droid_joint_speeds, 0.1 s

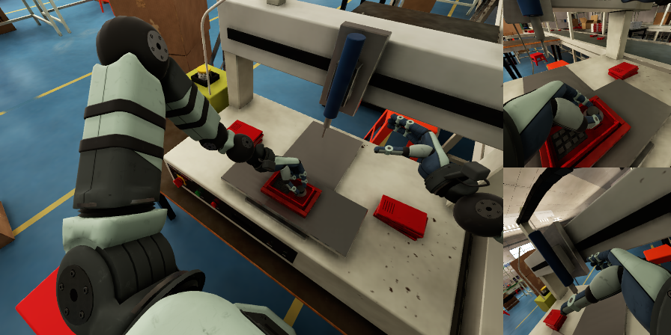R joints 129 7 5 101 -66 26 23, 561 22 261, -1 100 -9, 99 2 12, 81, tips 13 -10 103, 18 89 104, 3 90 105, -11 90 102. L joints 132 32 -3 119 -36 -1 -21, 462 139 73, -16 -69 -70, -98 21 1, 10, tips 13 -23 104, 13 -53 105, 6 -38 53, -8 -36 46. Torso joints 648. Camera 116 45 584, 50 37 -79, 59 -80 0

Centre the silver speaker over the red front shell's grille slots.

[0.00, 0.00, 0.00, 0.01, -0.01, 0.00, -0.01, 0.00, 0.000, 0.000, 0.000, 0.000, 0.000, 0.000, 0.000, 0.000, 0.000, 0.000, 0.000, 0.000, -0.03, 0.00, 0.00, 0.01, -0.01, 0.02, -0.03, 1.00, 0.000, 0.000, 0.000, 0.000, 0.000, 0.000, 0.000, 0.000, 0.000, 0.000, 0.000, 0.000, 0.000]
